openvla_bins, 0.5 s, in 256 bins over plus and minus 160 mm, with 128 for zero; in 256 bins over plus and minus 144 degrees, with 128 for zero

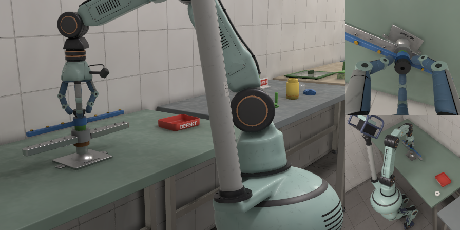R -280 -14 1241, 1 97 23, -72 17 -67, 44, tips 0 -30 147, 26 15 147, -26 15 146. Base. Camera 415, -2 -97 -22

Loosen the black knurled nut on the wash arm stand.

128 128 128 129 180 140 80 128 128 128 128 128 128 128 128 128 128 128 128
